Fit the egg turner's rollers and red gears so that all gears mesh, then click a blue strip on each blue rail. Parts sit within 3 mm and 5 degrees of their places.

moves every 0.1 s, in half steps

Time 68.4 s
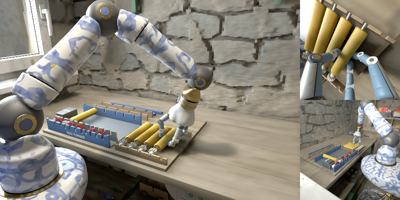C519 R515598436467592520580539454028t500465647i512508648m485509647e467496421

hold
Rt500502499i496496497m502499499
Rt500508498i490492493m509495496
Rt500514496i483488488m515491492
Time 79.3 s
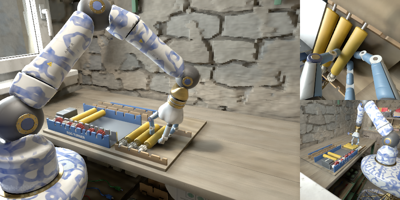C519 R506598441467592521580539454031t500465646i516510646m486509647e462492422

Ri496498500m500499500
Ri496497500
Ri496497500
Ri496497500
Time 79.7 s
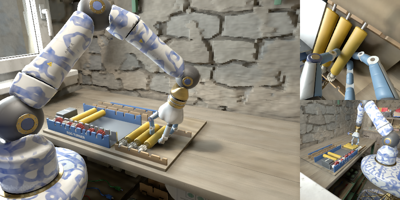C519 R506598441467592521580539454029t500465646i512508647m486508647e462492422

Ri495497499
Ri495496499
Ri495496499
Ri495495499
Ri494495499
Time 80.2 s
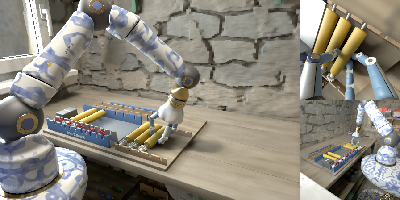C519 R506598441467592521580539454027t500464646i509507648m486508647e462492422

Rt500503500i494495497m505498498
Rt500509498i488491491m512493494
Rt500515496i482487486m518490490
Rt500516494i483487486m515490490
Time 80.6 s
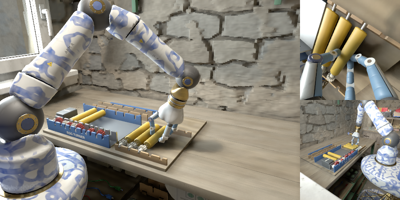C519 R506598441467592521580539454018t500466647i505506646m492506644e462492422

Rt500517494i484487488m512491492
hold
Rm511490492
Ri485486488
hold
R498494499
R498470499i486485489
